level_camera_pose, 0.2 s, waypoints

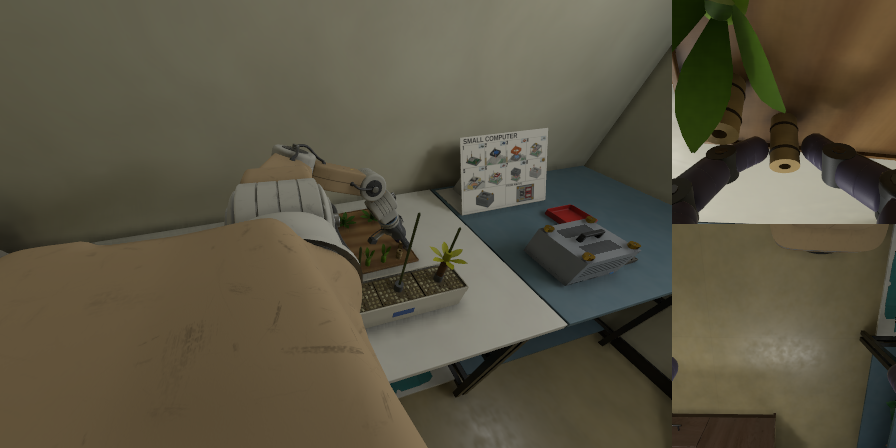R 380 309 -185, 0 100 0, -23 0 97, 126, tips 0 -74 146, 0 74 147. L 220 584 581, 43 87 24, -49 0 87, 20, tips 0 19 146, 0 -17 145. Base. Head 77 40. Camera 616, 0 65 76, 100 0 0
R595577204500600500477500597126t500500500i500500500 L555646395543587524451500587020t500500500i500500500 B500500500 E500500

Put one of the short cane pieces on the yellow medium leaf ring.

L555646395543587525450500587025t500502501i500497501
